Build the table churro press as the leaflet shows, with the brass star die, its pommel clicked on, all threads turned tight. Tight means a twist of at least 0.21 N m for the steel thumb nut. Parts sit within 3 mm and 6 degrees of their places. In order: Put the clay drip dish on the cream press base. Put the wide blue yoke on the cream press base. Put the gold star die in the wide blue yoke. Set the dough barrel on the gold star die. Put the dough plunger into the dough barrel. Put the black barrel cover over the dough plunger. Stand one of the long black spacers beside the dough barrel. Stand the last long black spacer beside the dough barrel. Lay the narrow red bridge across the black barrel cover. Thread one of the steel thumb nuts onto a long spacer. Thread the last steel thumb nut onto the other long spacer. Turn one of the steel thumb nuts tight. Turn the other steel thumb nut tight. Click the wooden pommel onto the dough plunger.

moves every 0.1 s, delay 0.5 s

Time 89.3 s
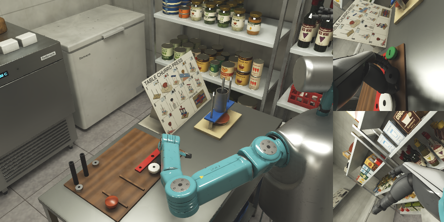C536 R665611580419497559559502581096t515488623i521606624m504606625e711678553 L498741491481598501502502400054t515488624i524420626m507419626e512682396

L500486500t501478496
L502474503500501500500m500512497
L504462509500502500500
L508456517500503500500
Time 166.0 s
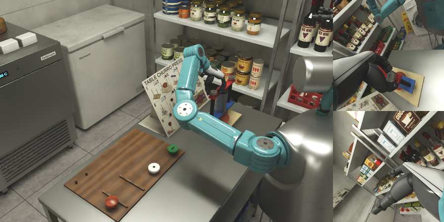C536 R665611580419497559559502581096t515488623i521606624m504606625e712678553 L555688546500600499405499469040t515481624i524427625m507426625e520671480

hold
L500500500
hold
hold
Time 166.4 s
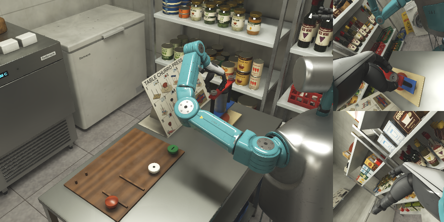C536 R665611580419497559559502581096t515488623i521606624m504606625e712678553 L555683546500600499405499469040t515481624i523426625m507426625e521669481

hold
Lt504498500i501496501m500499501
Lt529483498i502479500m500487503
Lt549462486i503457492m500462501
Lt549443469i502441475m499443492
Lt522435456m498440479
Lt494446460i500476483m498462481
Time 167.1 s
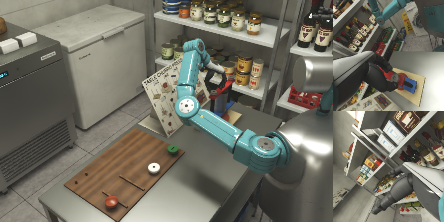C536 R665611580419497559559502581096t515488623i521606624m504606625e712678553 L555682546500600499405499469040t515481624i523426625m507426625e522668482

Lt487469476i500491492
Lt495491492i500497498m499497498
Lt498504506i501506506m500526515
Lt492511514i502514512m500580511
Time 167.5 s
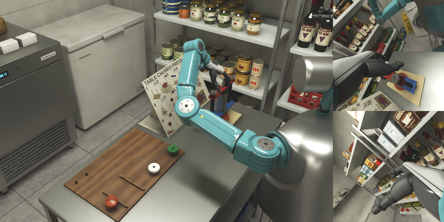C536 R665611580419497559559502581096t515488623i521606624m504606625e712678553 L555682546500600499405499469047t569440607i526375613m506380625e522668482

Lt481516517i502525518m501603471
Lt474518513i502521513m501578444
Lt480510506m501532447
Lt489507501i500509504
